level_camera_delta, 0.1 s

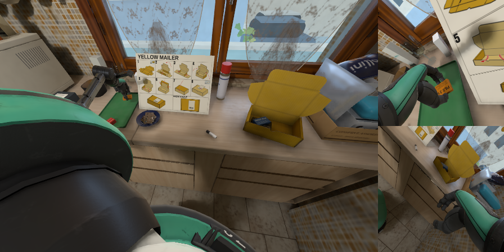R 452 350 -5, 0 100 0, -10 0 100, 34, tips 15 22 125, 24 71 126, 6 71 126, -10 40 67, -22 39 60. L -383 435 643, 0 100 2, 23 2 -97, 31, tips 15 -24 124, 23 -70 125, 6 -70 125, -9 -40 60, -21 -39 54. Base. Head 34 46. Camera 500, -2 74 67, 100 2 0

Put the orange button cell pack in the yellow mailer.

R500500499500500500499t500500500r500499500l500501500 L516480449499507500485t501485496i499509498m500508498r500499498l500499498 B500500500
